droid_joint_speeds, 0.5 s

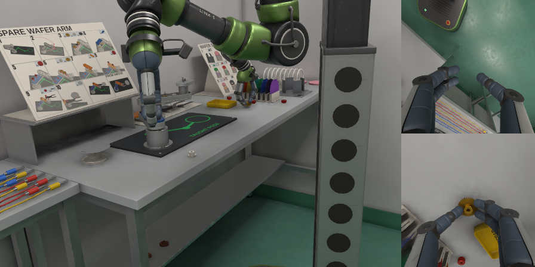R joints 54 -7 91 -40 -80 -93, 227 -538 29, 0 0 -100, 70 71 0, 20, tips 0 -18 146, 12 19 147, -12 19 147. L joints 40 -14 131 -38 -100 -121, 262 460 230, 0 -1 -100, -37 93 -1, 31, tips 0 25 145, 12 -24 146, -12 -24 146. Torso joints 816. Base. Camera -12 1098 403, 26 -92 -30, -97 -25 -6

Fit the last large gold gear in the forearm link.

[-0.60, -0.20, 0.59, -0.01, -0.38, -0.16, 0.96, 0.000, 0.000, 0.000, 0.000, 0.000, 0.000, 0.000, 0.000, 0.000, 0.00, 0.00, 0.00, 0.00, 0.00, 0.00, 0.75, 0.000, 0.000, 0.000, 0.000, 0.000, 0.000, 0.000, 0.000, 0.000, 0.000, 0.000, 0.000, 0.000]
